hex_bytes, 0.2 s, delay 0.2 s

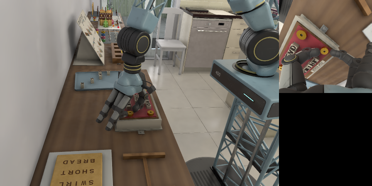R -5 479 706, 0 100 0, -70 0 -71, 29, tips 0 -29 158, 30 124 157, 0 24 160, -30 119 162. Base. Camera 545, 3 48 87, 100 -7 0

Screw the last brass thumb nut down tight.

7FB7EC800800800800D8380082B8018008008008007D8801800800800800800800
